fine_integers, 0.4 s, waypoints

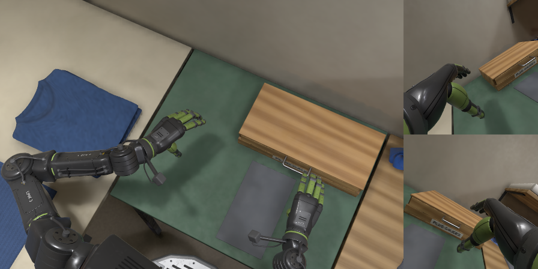R 472 -211 1005, 60 15 -79, 80 1 60, 96, tips 15 -12 123, 21 101 126, 4 106 125, -13 106 121, -27 101 104. L 475 129 1037, 40 -31 -86, -86 19 -47, 96, tips 15 12 123, 21 -106 124, 4 -106 126, -12 -107 121, -28 -105 102. Base. Camera 84 -174 2371, 29 19 -94, 45 -89 -4
47189,-21099,100461,18346,19516,7724,9600,1490,-1201,12302,2109,10144,12557,419,10619,12508,-1297,10633,12122,-2747,10144,10380,47479,12941,103688,-17555,23163,-7617,9600,1491,1246,12282,2145,-10584,12384,397,-10620,12559,-1250,-10728,12146,-2821,-10458,10210,0,0,0

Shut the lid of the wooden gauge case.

45821,-22513,101956,18598,20221,7669,9599,1482,-1215,12337,2126,10492,12430,422,10648,12550,-1291,10652,12117,-2814,10356,10243,46559,13354,103744,-17568,22909,-7481,9600,1498,1191,12305,2140,-10600,12378,404,-10663,12525,-1243,-10674,12134,-2827,-10491,10218,1,0,0
